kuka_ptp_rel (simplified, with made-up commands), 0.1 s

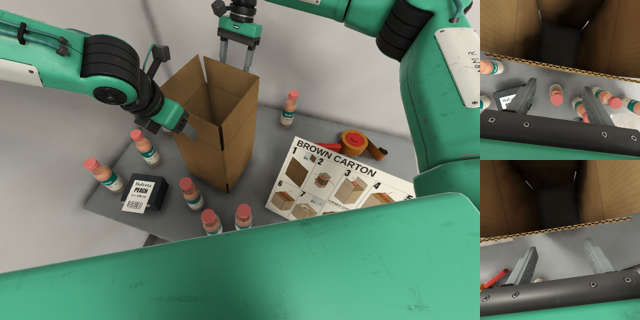R joints 97 22 -97 67 117 -90 -96, 676 -90 369, -26 22 -94, 64 77 1, 70. L joints 130 31 -126 130 91 -46 54, 465 76 369, 26 -23 -94, -65 -76 1, 69. Torso joints 731. Base. Head -10 58. Camera 124 -12 747, 51 -9 -85, -17 -99 0

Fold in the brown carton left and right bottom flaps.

R: PTP_REL {A1 0.02, A2 0.46, A3 0.22, A4 2.24, A5 -0.11, A6 0.64, A7 1.67}
L: PTP_REL {A1 -0.63, A2 -1.14, A3 0.67, A4 -1.76, A5 0.91, A6 -0.15, A7 -0.72}
